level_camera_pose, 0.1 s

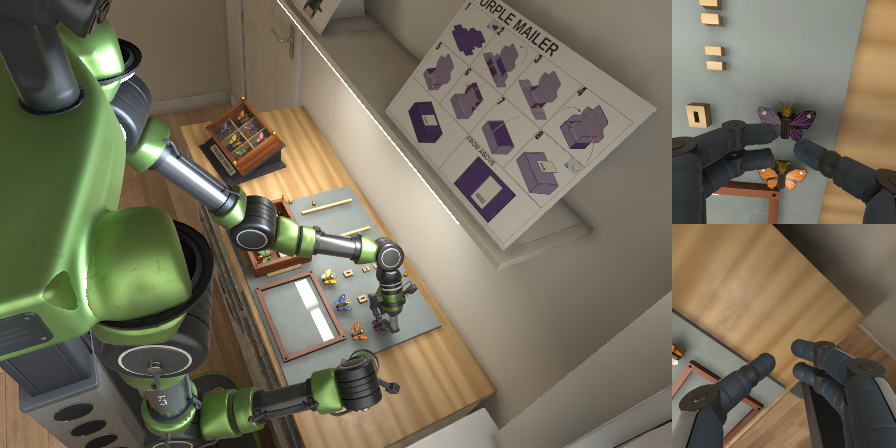R 155 1017 388, 0 100 1, -33 1 -94, 14, tips 0 -16 146, 12 15 147, -12 15 147. L 256 1118 640, -1 100 3, 40 3 -91, 14, tips 0 16 130, 12 -15 130, -12 -15 131. Base. Camera 1982, 8 75 66, 99 -11 0
R539754347500600501467501406014t500500500i500500500m500500500 L564779410499600503540503409014t500500500i500500500m500500500 B500500500

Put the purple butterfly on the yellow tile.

Rm500499500 L564780410499600503541503409014
